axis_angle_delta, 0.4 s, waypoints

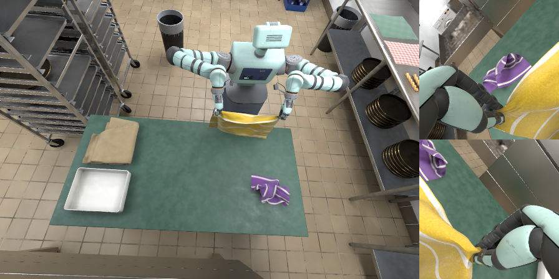R 459 -263 302, 0 0 -100, 100 3 0, 0, tips 12 32 105, 18 43 106, 4 42 106. L 478 81 301, 0 0 -100, -100 5 0, 0, tips 13 -32 105, 18 -43 106, 5 -42 105. Base. Camera 1022 -376 1147, -43 7 -90, 2 100 7

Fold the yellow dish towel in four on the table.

right position: 0.0 0.0 0.0; thumb: 0.3 2.4 -1.0; index: -0.2 -1.6 -0.8; middle: 0.0 -0.8 -0.4
left gripper: 0.0; thumb: 0.2 -2.1 -0.9; index: -0.2 1.5 -0.7; middle: 0.0 0.6 -0.3
base: 0.0 0.0 0.0
